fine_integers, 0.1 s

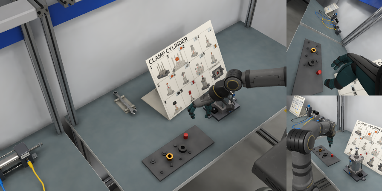R 398 295 159, 0 0 -100, 67 74 0, 38, tips 12 14 104, 20 65 105, 6 64 105. Base. Camera -191 990 1220, 56 -40 -72, -61 -79 -3
39829,29494,15855,-11361,-29259,40,3792,1220,1393,10447,2009,6454,10521,557,6437,10539,0,0,0

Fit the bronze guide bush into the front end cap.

39694,35438,13606,-11254,-29303,-38,3809,1233,1368,10449,2029,6495,10528,554,6455,10544,-8,-15,1
